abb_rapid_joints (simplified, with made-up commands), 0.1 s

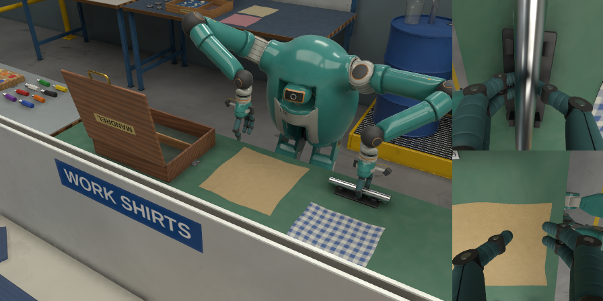R joints 135 61 -114 130 -76 58 86, 355 -124 96, -1 0 -100, -100 1 1, 42, tips 0 -30 145, 12 29 147, -12 29 147. L joints 63 98 -61 125 -92 70 46, 363 370 11, -1 0 -100, 100 0 -1, 15, tips 0 15 143, 12 -17 145, -12 -17 145. Torso joints 441. Base. Camera 1605 608 983, -70 -45 -56, -54 84 -2
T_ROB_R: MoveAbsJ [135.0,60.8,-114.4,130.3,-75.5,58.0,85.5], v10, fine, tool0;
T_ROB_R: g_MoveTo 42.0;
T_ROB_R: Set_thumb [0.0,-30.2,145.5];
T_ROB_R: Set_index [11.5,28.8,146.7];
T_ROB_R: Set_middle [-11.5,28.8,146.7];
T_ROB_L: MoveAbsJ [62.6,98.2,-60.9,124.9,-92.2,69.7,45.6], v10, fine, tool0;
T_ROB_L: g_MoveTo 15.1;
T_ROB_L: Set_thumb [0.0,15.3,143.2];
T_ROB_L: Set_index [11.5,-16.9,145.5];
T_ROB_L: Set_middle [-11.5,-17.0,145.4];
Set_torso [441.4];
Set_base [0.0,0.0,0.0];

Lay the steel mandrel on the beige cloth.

T_ROB_R: MoveAbsJ [134.9,60.8,-114.5,130.4,-75.6,57.9,85.5], v10, fine, tool0;
T_ROB_R: g_MoveTo 41.8;
T_ROB_R: Set_thumb [0.0,-29.7,145.8];
T_ROB_R: Set_index [11.5,29.2,146.8];
T_ROB_R: Set_middle [-11.5,29.2,146.8];
T_ROB_L: MoveAbsJ [63.0,98.8,-60.5,125.2,-91.5,70.2,45.4], v30, fine, tool0;
T_ROB_L: g_MoveTo 0.1;
T_ROB_L: Set_thumb [0.0,-7.2,132.0];
T_ROB_L: Set_index [11.5,2.8,137.6];
T_ROB_L: Set_middle [-11.5,2.7,137.5];
Set_base [0.0,-0.2,0.0];
